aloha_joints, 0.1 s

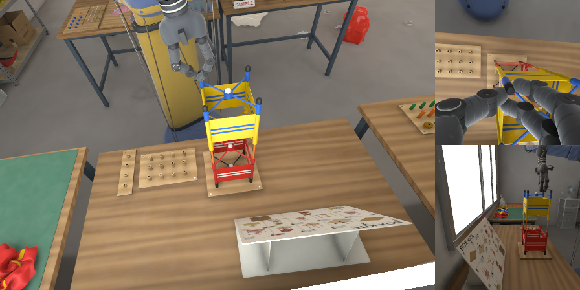R joints 112 46 -112 125 -67 10 103, 632 -177 465, 2 16 -99, 41 90 16, 0, tips 0 -11 176, 15 16 178, -15 1 174. Torso joints 882. Base. Camera 1150 -404 869, -54 27 -80, 53 85 -7
[1.959, 0.809, -1.956, 2.181, -1.175, 0.172, 1.795, 0.00, 0.000, -0.011, 0.176, 0.015, 0.016, 0.178, -0.015, 0.001, 0.174, 0.882, 0.000, 0.000, 0.000]

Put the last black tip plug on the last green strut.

[1.952, 0.810, -1.959, 2.184, -1.170, 0.157, 1.794, 0.00, 0.000, 0.002, 0.170, 0.015, -0.002, 0.171, -0.015, -0.003, 0.173, 0.881, 0.000, 0.000, 0.000]
